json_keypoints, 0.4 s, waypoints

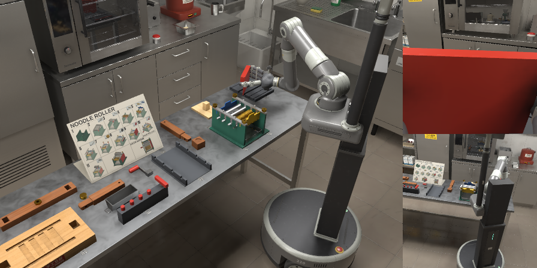R 591 -307 985, 100 6 -2, 6 -100 -4, 152, tips 0 -102 170, 30 98 174, 0 97 174, -30 97 174. Base. Camera 1 1775 2115, 32 -74 -59, -92 -40 1
{"arm": {"points": [471.4, -314.3, 987.6, 586.1, -221.2, 988.7, 596.3, -393.0, 982.2], "thumb": [0.0, -101.6, 169.5], "index": [30.3, 97.6, 173.6], "middle": [0.0, 97.4, 173.7], "ring": [-30.3, 97.3, 173.6]}, "base": [0.0, 0.0, 0.000]}

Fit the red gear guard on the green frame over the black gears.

{"arm": {"points": [438.7, -279.7, 984.7, 519.8, -156.4, 990.2, 581.6, -317.0, 980.9], "thumb": [0.0, -84.6, 177.3], "index": [30.3, 87.4, 177.9], "middle": [0.0, 86.7, 178.3], "ring": [-30.3, 87.8, 177.5]}}
